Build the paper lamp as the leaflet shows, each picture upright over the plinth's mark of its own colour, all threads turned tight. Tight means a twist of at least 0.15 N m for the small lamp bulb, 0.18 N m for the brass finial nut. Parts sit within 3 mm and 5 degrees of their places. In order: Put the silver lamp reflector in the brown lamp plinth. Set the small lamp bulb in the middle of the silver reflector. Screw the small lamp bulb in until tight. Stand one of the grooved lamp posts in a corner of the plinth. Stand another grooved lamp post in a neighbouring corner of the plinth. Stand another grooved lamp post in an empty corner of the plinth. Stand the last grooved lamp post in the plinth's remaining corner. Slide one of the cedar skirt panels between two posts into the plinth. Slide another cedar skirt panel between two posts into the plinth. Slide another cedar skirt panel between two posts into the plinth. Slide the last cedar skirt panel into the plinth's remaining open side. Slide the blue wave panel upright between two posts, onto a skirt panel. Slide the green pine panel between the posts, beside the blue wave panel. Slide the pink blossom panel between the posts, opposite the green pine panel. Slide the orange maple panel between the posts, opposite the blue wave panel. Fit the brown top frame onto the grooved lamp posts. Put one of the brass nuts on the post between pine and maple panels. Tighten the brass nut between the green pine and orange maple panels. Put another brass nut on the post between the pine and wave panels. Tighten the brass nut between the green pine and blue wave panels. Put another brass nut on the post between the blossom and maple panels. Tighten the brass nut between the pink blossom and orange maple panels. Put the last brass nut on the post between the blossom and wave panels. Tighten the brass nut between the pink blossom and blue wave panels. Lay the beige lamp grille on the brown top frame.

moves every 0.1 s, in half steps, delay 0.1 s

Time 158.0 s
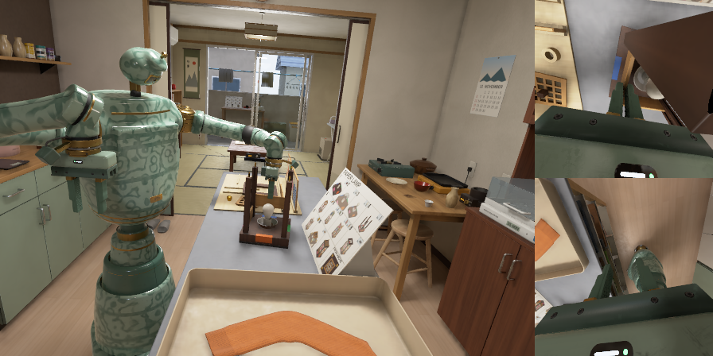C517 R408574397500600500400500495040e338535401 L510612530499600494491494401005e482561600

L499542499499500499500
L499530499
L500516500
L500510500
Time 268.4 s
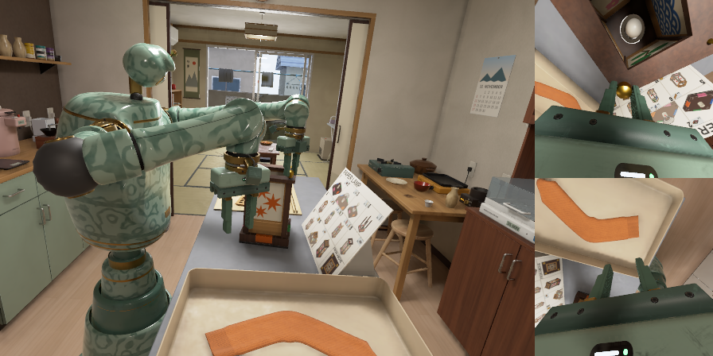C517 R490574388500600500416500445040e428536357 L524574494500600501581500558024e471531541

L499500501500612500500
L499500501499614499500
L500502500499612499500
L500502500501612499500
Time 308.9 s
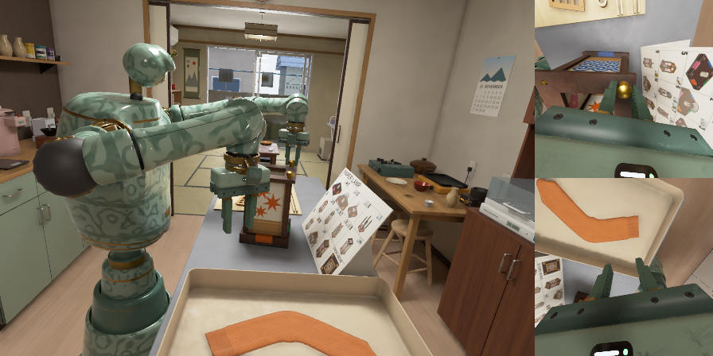C517 R490574388500600500416500445040e427536357 L527574528500600501592500462024e468526570

L500502500500612500500
L500502500500614500500
L500502500499612499500
L500502500499612499500
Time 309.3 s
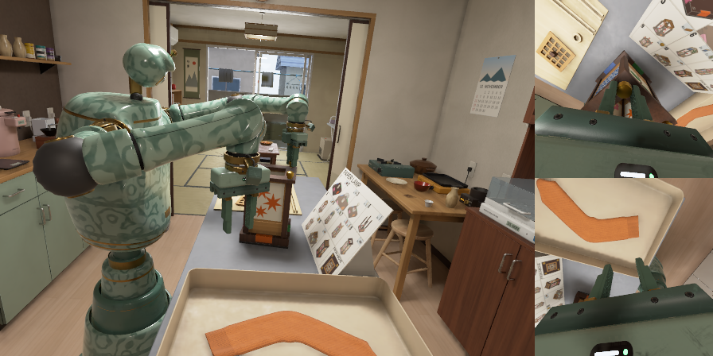C517 R490574388500600500416500445040e428536357 L527574528500600501536501407024e468524569

L500502500500614500500
L500502500500614500500
L500502500500614500500
L500502500499612499500
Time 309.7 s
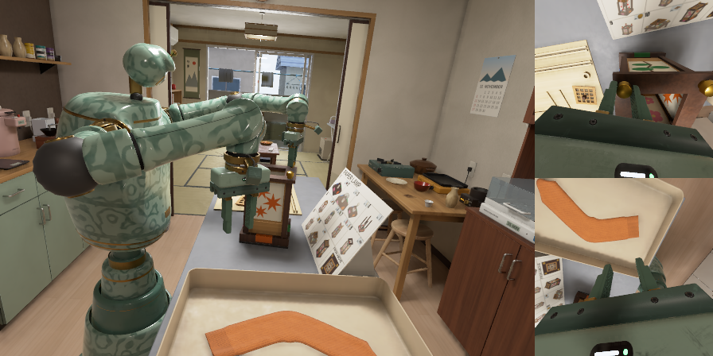C517 R490574388500600500416500445040e428536357 L527574529500600502457502410024e467522569

L500502500500612500500
L500502500500614500500
L500502500500614500500
L500502500500612500500
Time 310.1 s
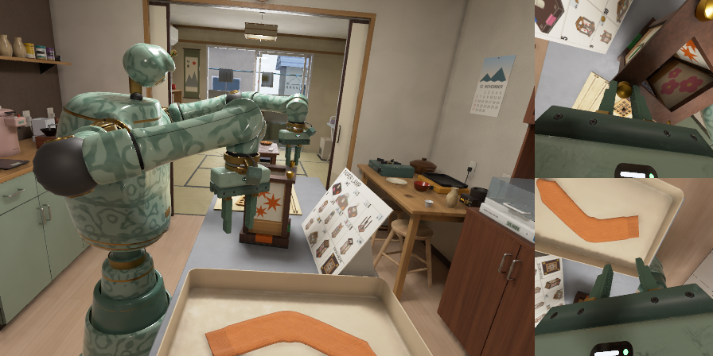C517 R490574388500600500416500445040e428536357 L527574529500600502405501469024e467521568

L501502499500612500500
L500502497500612500500
L499502499500614500500
L499502499500612500500
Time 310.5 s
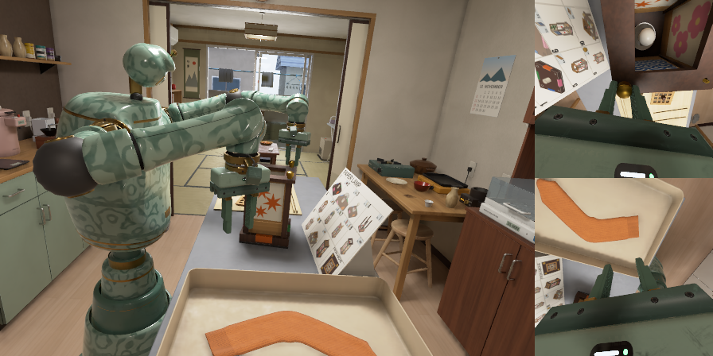C517 R490574388500600500416500445040e428536357 L528574529500600502412500548024e467520568

L499502499500606500500
L499502499500568500500
L500502500500526500500
hold
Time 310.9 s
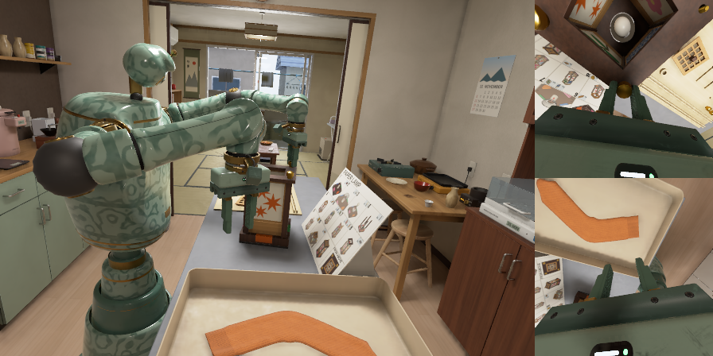C517 R490574388500600500416500445040e428536357 L528574529501600502462499593024e467519567

hold
L500498500500500500500
hold
hold
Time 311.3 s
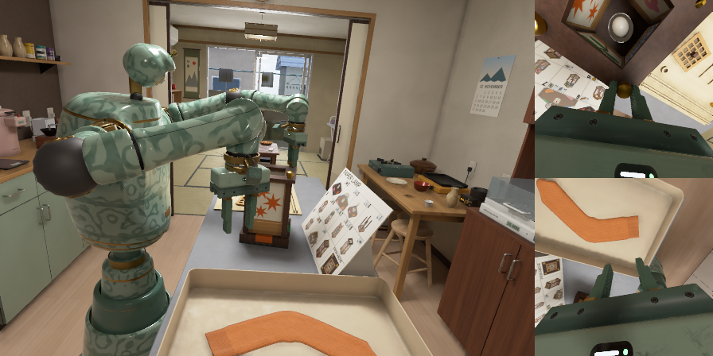C517 R490574388500600500416500445040e427536357 L528574529500600502465499594024e467519567

hold
L497500500500500500510
L499500501500500500509
L499500501500496500500
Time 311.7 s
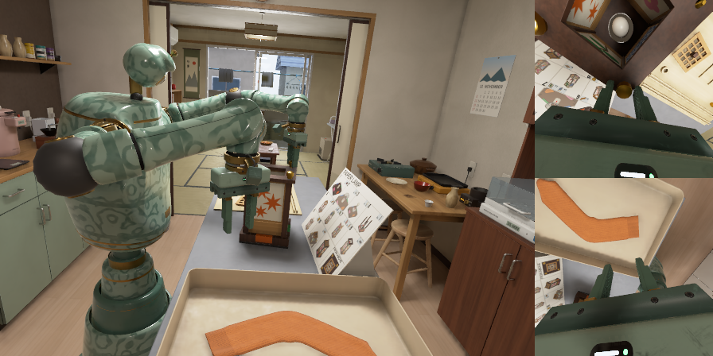C517 R490574388500600500416500445040e428536357 L528574529500600502465498594034e467519567

L500500500499460499500
L499504499499414499500
L497504500499386499500
L499502501500380500500
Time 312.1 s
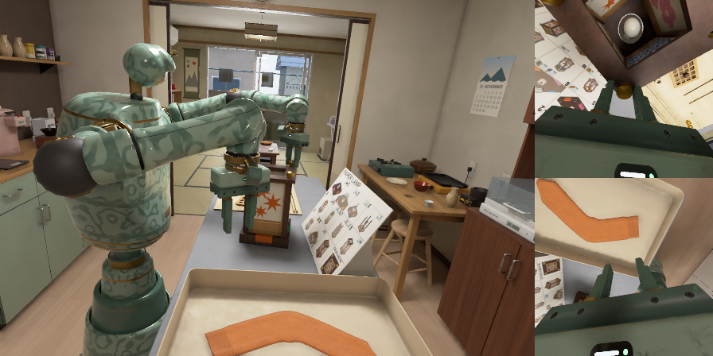C517 R490574388500600500416500445040e428536357 L528575529501600501423500564033e467520568

L499498501500380500500
L497498500500382500500
L497498500500380500500
L499500501500378500500
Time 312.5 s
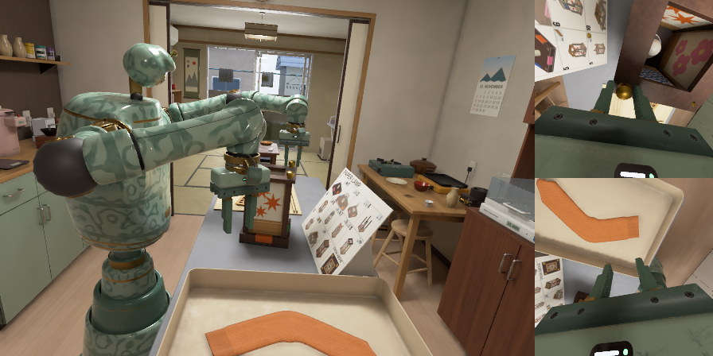C517 R490574388500600500416500445040e428536357 L527575529501600502400501494033e467520568

L500500500499380499500
L499500499499378499500
L497498500500378500500
L497498500500380500500
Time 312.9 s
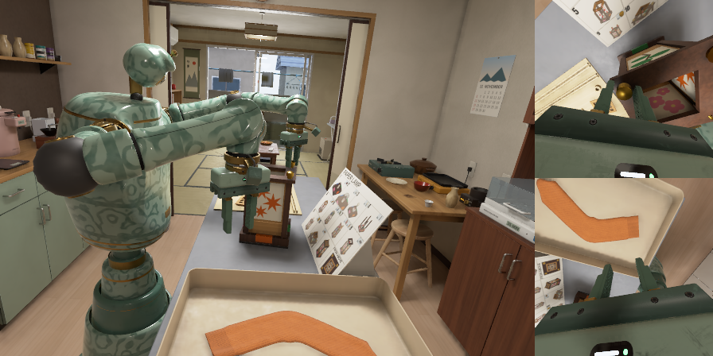C517 R490574388500600500416500445040e428536357 L527575529501600501441502420033e467521569

L499500499500380500500
L499500499500378500500
Re500498500 L499498501500378500500e504514502
L499498501500380500500
